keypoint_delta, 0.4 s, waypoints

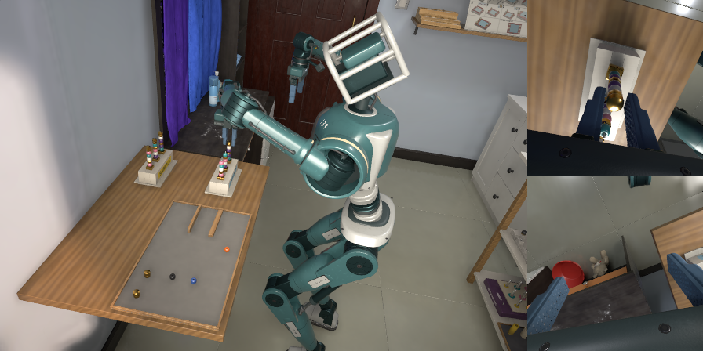R 187 583 1435, 0 100 0, -34 0 -94, 110. L -61 731 1271, 1 100 -1, 99 -1 -16, 23. Base. Camera 883, 6 57 82, 100 -10 0

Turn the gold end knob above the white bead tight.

R500500500 L500500500490500502510500498
